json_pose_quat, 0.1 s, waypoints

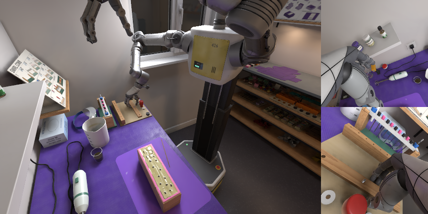R 414 -402 26, 0 0 -100, 97 -24 0, 38, tips 14 24 134, 25 78 135, 7 78 135, -11 44 71. L 675 -6 606, 0 0 -100, -100 0 0, 104, tips 9 10 133, 25 -112 135, 6 -113 135, -11 -113 131. Base. Camera 893 461 687, -54 -61 -58, -74 67 -1
{"right": {"position": [0.414, -0.402, 0.026], "rotation": [0.002, -0.787, -0.617, 0.000], "gripper": 0.038, "thumb": [0.014, 0.024, 0.134], "index": [0.025, 0.078, 0.135], "middle": [0.007, 0.078, 0.135], "ring": [-0.011, 0.044, 0.071]}, "left": {"position": [0.675, -0.006, 0.606], "rotation": [0.000, -0.707, 0.707, 0.002], "gripper": 0.104, "thumb": [0.009, 0.010, 0.133], "index": [0.025, -0.112, 0.135], "middle": [0.006, -0.113, 0.135], "ring": [-0.011, -0.113, 0.131]}, "base": [0.000, 0.000, 0.000]}

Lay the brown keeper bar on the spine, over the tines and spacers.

{"right": {"rotation": [0.001, -0.787, -0.617, 0.000], "gripper": 0.023, "thumb": [0.015, 0.032, 0.134], "index": [0.025, 0.069, 0.135], "middle": [0.007, 0.069, 0.135], "ring": [-0.011, 0.043, 0.071]}, "left": {"position": [0.676, -0.006, 0.606]}}
